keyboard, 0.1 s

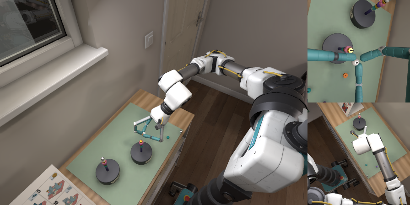R -37 718 423, -54 83 -14, -63 -28 73, 11, tips 0 -12 167, 9 5 166, -12 7 168. Camera 1763, 3 75 66, 100 -4 0

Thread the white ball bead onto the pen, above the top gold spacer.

> x1
